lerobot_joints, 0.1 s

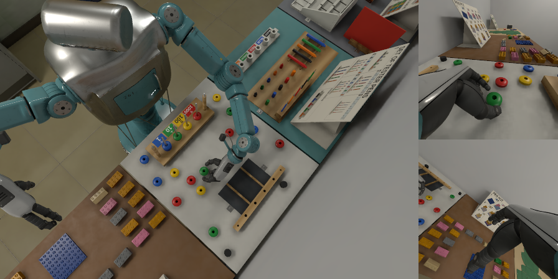R joints 30 114 25 105 113 -88 24, 394 -408 1217, 0 0 -100, 100 0 0, 96, tips 15 -12 123, 21 106 124, 4 106 125. L joints 75 15 -62 56 106 -67 -16, 562 -6 842, -52 -38 -76, -59 81 0, 28, tips 15 -17 124, 15 -77 126, 6 -44 74. Torso joints 219. Base. Camera 709 -135 1882, -22 21 -95, 68 73 1
{"right_j1.pos": 29.5, "right_j2.pos": 113.9, "right_j3.pos": 25.2, "right_j4.pos": 104.9, "right_j5.pos": 112.8, "right_j6.pos": -88.2, "right_j7.pos": 23.7, "right_grip.pos": 100, "right_thumb_x.pos": 15.0, "right_thumb_y.pos": -12.0, "right_thumb_z.pos": 123.1, "right_index_x.pos": 21.2, "right_index_y.pos": 105.6, "right_index_z.pos": 124.3, "right_middle_x.pos": 4.0, "right_middle_y.pos": 106.3, "right_middle_z.pos": 125.3, "left_j1.pos": 75.2, "left_j2.pos": 15.2, "left_j3.pos": -62.5, "left_j4.pos": 55.7, "left_j5.pos": 106.3, "left_j6.pos": -67.3, "left_j7.pos": -16.1, "left_grip.pos": 29, "left_thumb_x.pos": 15.2, "left_thumb_y.pos": -17.2, "left_thumb_z.pos": 124.1, "left_index_x.pos": 15.0, "left_index_y.pos": -76.6, "left_index_z.pos": 125.5, "left_middle_x.pos": 6.2, "left_middle_y.pos": -43.6, "left_middle_z.pos": 73.8, "t1.pos": 219.0, "forward.pos": 0.0, "left.pos": 0.0, "turn_left.pos": 0.0}

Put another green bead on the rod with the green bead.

{"right_j1.pos": 29.6, "right_j2.pos": 113.9, "right_j3.pos": 25.2, "right_j4.pos": 104.9, "right_j5.pos": 112.8, "right_j6.pos": -88.2, "right_j7.pos": 23.7, "right_grip.pos": 100, "right_thumb_x.pos": 15.0, "right_thumb_y.pos": -12.0, "right_thumb_z.pos": 123.1, "right_index_x.pos": 21.2, "right_index_y.pos": 105.6, "right_index_z.pos": 124.3, "right_middle_x.pos": 4.0, "right_middle_y.pos": 106.3, "right_middle_z.pos": 125.3, "left_j1.pos": 74.1, "left_j2.pos": 15.3, "left_j3.pos": -62.6, "left_j4.pos": 56.5, "left_j5.pos": 105.7, "left_j6.pos": -66.2, "left_j7.pos": -16.0, "left_grip.pos": 29, "left_thumb_x.pos": 15.3, "left_thumb_y.pos": -17.0, "left_thumb_z.pos": 124.2, "left_index_x.pos": 15.0, "left_index_y.pos": -76.3, "left_index_z.pos": 125.5, "left_middle_x.pos": 6.1, "left_middle_y.pos": -43.5, "left_middle_z.pos": 73.4, "t1.pos": 219.1, "forward.pos": -0.1, "left.pos": 0.0, "turn_left.pos": 0.0}
